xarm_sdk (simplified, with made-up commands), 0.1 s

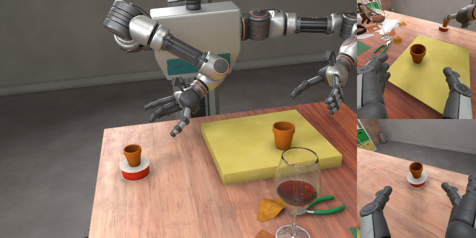R 560 -165 127, 44 -76 -48, -86 -50 0, 109, tips 0 -64 145, 23 102 129, 0 63 147, -23 101 130. L 566 306 163, 46 -75 -48, -87 -50 -5, 119, tips 0 69 145, 23 -68 146, 0 -68 147, -23 -68 147. Camera 1636 -146 687, -89 2 -45, 7 99 -8
right.set_servo_cartesian([559.9, -164.6, 127.5, -179.6, -61.6, -60.2])
right.set_gripper_position(735)
right.move_thumb(0.0, -64.2, 145.3)
right.move_index(23.0, 102.2, 129.3)
right.move_middle(0.0, 62.5, 147.0)
right.move_ring(-23.0, 101.3, 130.4)
left.set_servo_cartesian([566.5, 306.0, 163.1, -174.3, -61.3, -65.1])
left.set_gripper_position(805)
left.move_thumb(0.0, 69.4, 145.1)
left.move_index(23.0, -67.6, 146.4)
left.move_middle(0.0, -67.8, 146.8)
left.move_ring(-23.0, -67.6, 146.8)

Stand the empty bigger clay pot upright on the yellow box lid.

finish()
